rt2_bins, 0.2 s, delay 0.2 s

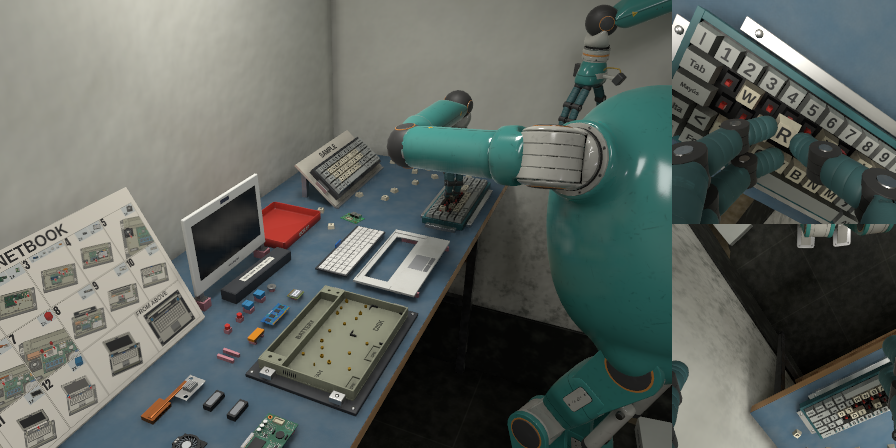R 290 -231 263, 0 0 -100, 0 100 0, 126, tips 0 -75 146, 12 74 147, -12 74 147. L 499 0 63, 0 2 -100, 85 -53 -1, 5, tips 0 13 145, 12 -13 147, -12 -7 146. Base. Camera -483 1072 710, 72 -51 -46, -58 -81 -2

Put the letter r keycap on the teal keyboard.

0 128 128 128 128 128 128 0 128 128 128 128 128 128 128 128 128 128 128 128 128 128 128 255 128 128 128 128 128 128 128 128 128 128 128 128
